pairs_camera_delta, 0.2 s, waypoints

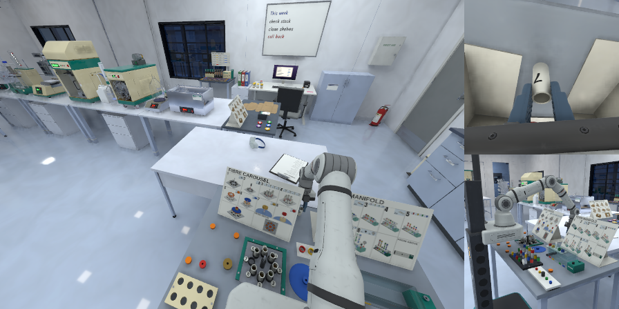R 399 317 896, -2 96 29, 100 4 -5, 23. Base. Camera 857, 0 -80 -60

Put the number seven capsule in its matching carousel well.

position x=+3 y=-45 z=-20 grip=-6 | base forward=+0 left=+0 turn_left=+0.0
